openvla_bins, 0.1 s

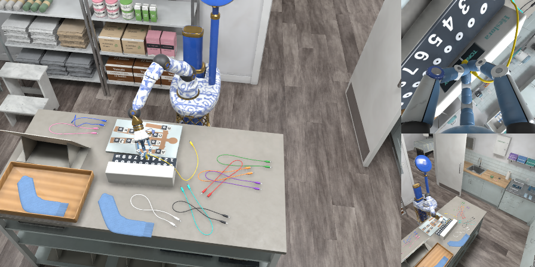R -314 125 2084, 25 96 9, 22 4 -97, 0, tips 0 -5 142, 9 1 144, -9 1 145. Base. Camera 1796, 1 -65 -76

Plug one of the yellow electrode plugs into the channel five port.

127 132 132 128 128 128 33 128 128 128 128 128 128 128 128 128 128 128 128
